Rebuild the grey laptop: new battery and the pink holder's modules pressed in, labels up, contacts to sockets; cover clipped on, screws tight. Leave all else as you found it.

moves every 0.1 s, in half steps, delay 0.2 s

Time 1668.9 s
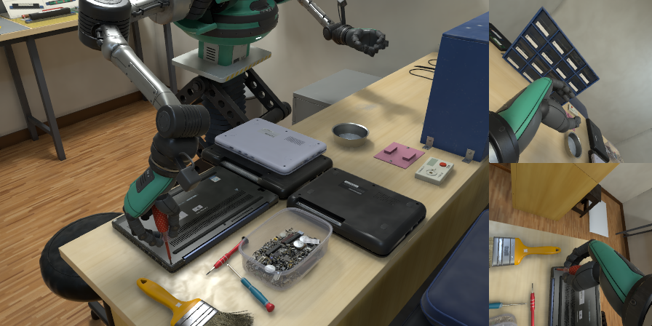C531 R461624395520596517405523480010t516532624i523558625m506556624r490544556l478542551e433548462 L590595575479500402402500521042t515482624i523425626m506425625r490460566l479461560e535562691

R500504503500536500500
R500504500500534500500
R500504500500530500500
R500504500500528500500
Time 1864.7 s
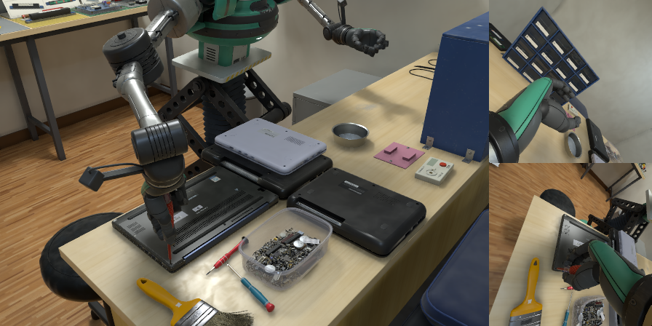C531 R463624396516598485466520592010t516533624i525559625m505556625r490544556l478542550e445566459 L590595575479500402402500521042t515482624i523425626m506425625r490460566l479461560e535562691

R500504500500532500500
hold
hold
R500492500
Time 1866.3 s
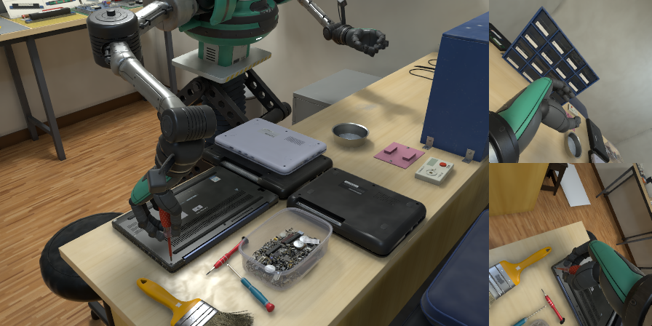C531 R463622396521597506403520516010t516533624i525559625m505557625r490544556l478542550e436553461 L590594575479500402402500521042t515482624i523425626m506425625r490460566l479461560e535562691

R498498499498396499500
R498498499498396499500e487430523
R498498496498396499500
R500498497498394499500
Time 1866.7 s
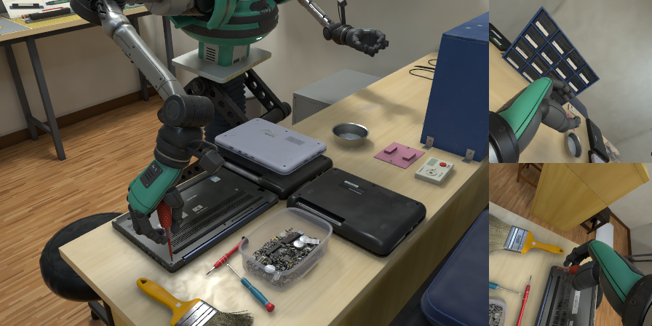C531 R463622396511597520420520444010t516533624i525559625m505557625r490544556l478542550e433533464 L590595575479500402402500521042t515482624i523425626m506425625r490460566l479461560e535562691

R500500497498396499500
R500498497497400497500
R503498497497406497500
R501498496498436499500
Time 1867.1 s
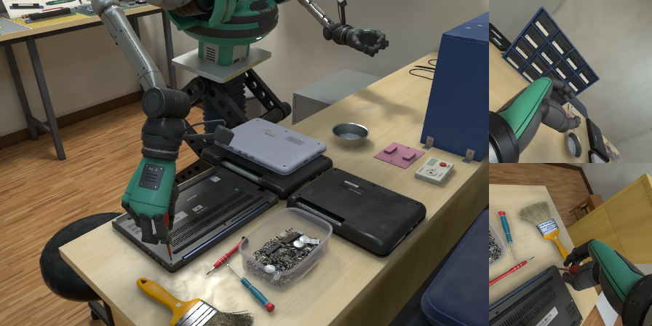C531 R462622395494597523482521404010t516533624i525559625m505557625r490544556l478542550e430523468 L590594575479500402402500521042t515482624i523425626m506425625r490460566l479461560e535562691

R501498496498472499500
hold
hold
R500504500
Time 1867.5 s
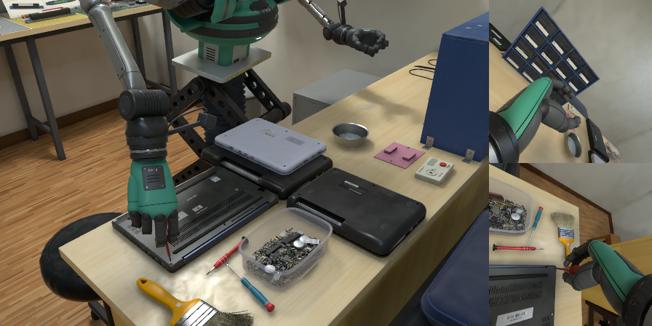C531 R462622395485597517528521406010t516533624i525559625m505557625r490544556l478542550e427523471 L590594575478500402402500522042t515482624i523425626m506425625r490460566l479461560e535562691

R500508500
R500510500
R500506500
hold
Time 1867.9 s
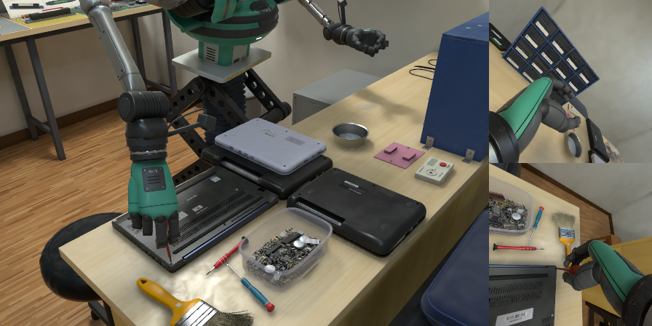C531 R462623395485597517528520406010t516533624i525559625m505557625r490544556l478542550e427523470 L590595575478500402402500522042t515482624i523425626m506425625r490460566l479461560e535562691

R500502500
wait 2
R500502500500502500500
R500502500500514500500
R499504502502532501500
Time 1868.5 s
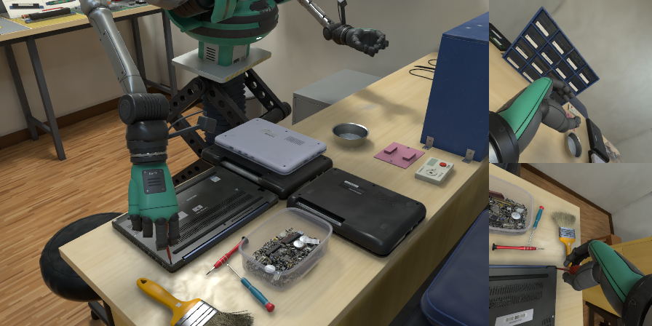C531 R462624395485598517528520406010t516533624i525559625m505556625r490544556l478542550e427524470 L590595575479500402402500521042t515482624i523425626m506425625r490460566l479461560e535562691

R499504502503548500500
R499504502501558498500
R499506502500560500500
R500506503502556501500
